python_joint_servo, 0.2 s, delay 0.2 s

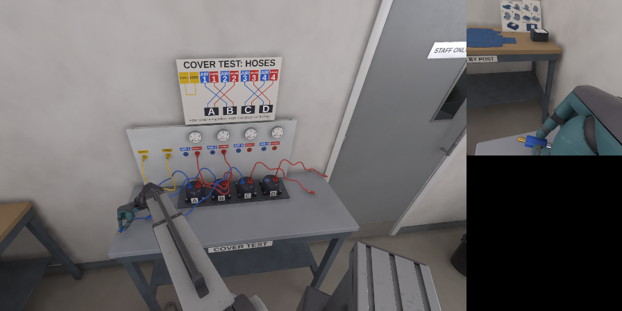R joints 32 78 146 48 -64 -37, 682 -212 904, 2 52 -85, 100 -3 0, 0, tips 13 37 122, 17 57 121, 7 32 70, -7 29 63, -17 29 68. Torso joints 699. Base. Head -64 35. Camera -8 91 1696, 35 -74 -58, -90 -43 0
arm.servo_j([0.562, 1.358, 0.146, 0.839, -1.111, -0.639])
arm.gripper.move(0.000)
arm.move_thumb(0.013, 0.037, 0.122)
arm.move_index(0.017, 0.057, 0.121)
arm.move_middle(0.007, 0.032, 0.070)
arm.move_ring(-0.007, 0.029, 0.063)
arm.move_little(-0.017, 0.029, 0.068)
torso.move(0.699)
base.move(0.000, 0.000, 0.000)
head.move(-1.123, 0.615)

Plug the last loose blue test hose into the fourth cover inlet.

arm.servo_j([0.561, 1.319, 0.137, 0.846, -1.024, -0.614])
arm.move_thumb(0.019, 0.063, 0.109)
arm.move_index(0.021, 0.034, 0.112)
arm.move_middle(0.007, 0.033, 0.071)
arm.move_ring(-0.008, 0.029, 0.064)
arm.move_little(-0.015, 0.029, 0.068)
